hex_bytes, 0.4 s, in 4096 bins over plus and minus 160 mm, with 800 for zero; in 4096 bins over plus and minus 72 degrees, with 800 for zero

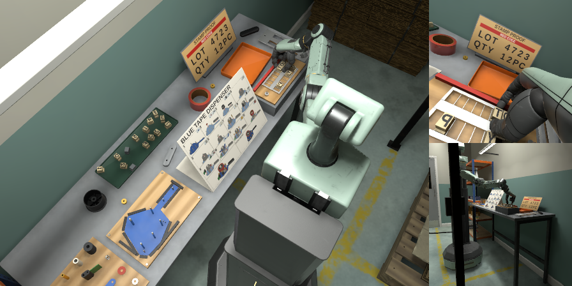R 269 1342 1164, -13 98 -15, -78 -1 63, 13, tips 19 33 148, 21 77 150, 8 54 76, -14 52 67. Base. Camera 2296, -2 87 50, 100 2 0

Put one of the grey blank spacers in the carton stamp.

8068027DD800800800E1C80C80F8008008008008017F485280E7D4889800800800
